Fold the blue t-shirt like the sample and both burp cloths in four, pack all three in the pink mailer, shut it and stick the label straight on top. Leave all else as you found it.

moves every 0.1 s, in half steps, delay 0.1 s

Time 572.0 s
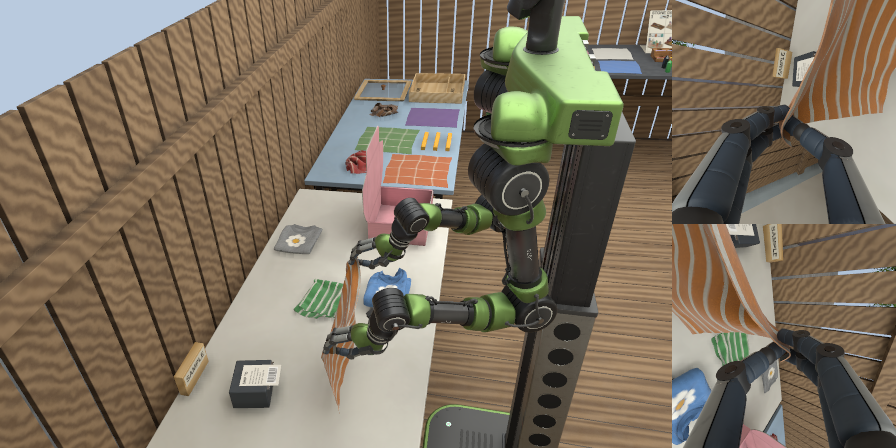C535 R498750550415548521452413509000t500496645i512501647m488503646e607735583 L480757474418551526551586493000t500506645i512498647m488498647e600732478

hold
L501496498
hold
hold
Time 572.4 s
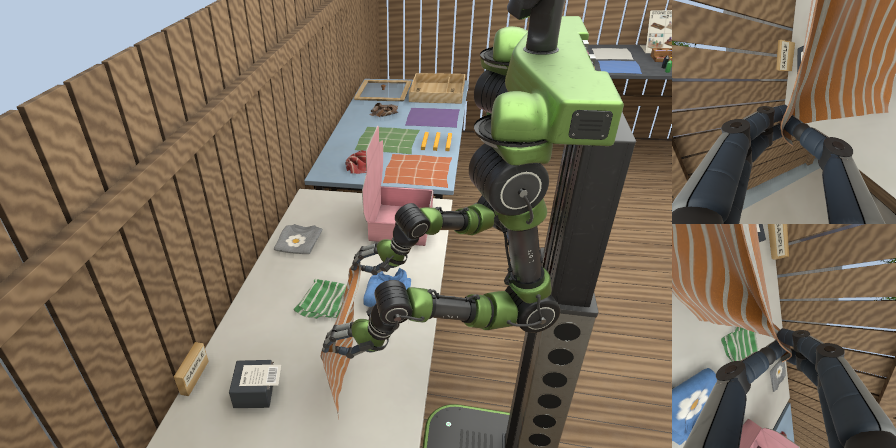C535 R500754550416550521452413512000t500496645i512501647m488503646e609735584 L480754473416550522548587488000t500506645i512498647m488498647e601732477

hold
R502498501
hold
hold
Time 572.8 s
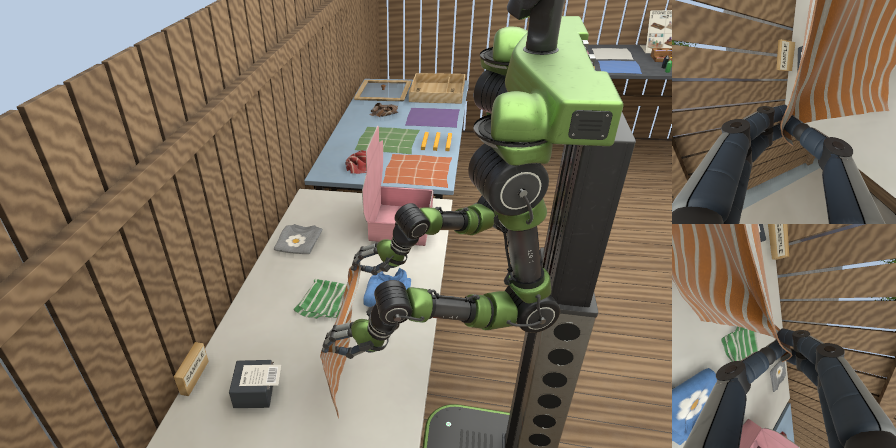C535 R500754550416550521452413512000t500496645i512501647m488503646e609735584 L480754473416550522548587488000t500506645i512498647m488498647e601732477

hold
hold
hold
hold
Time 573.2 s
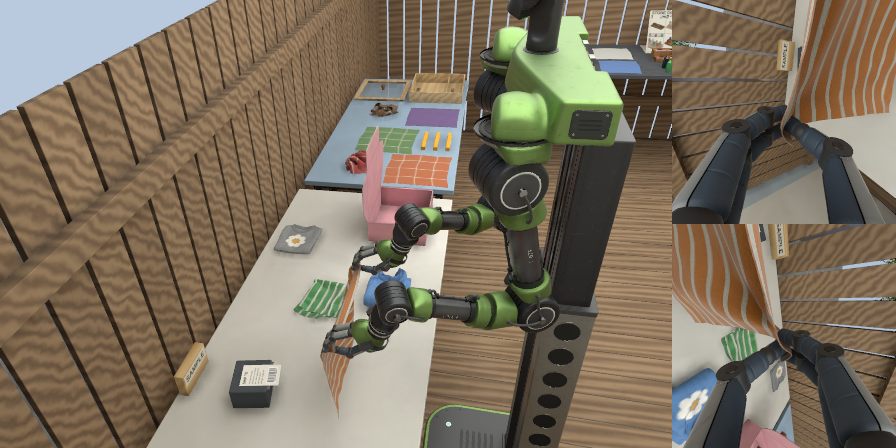C535 R500754550416550521452413512000t500496645i512501647m488503646e609735584 L480754473416550522548587488000t500506645i512498647m488498647e601732477

hold
hold
hold
hold
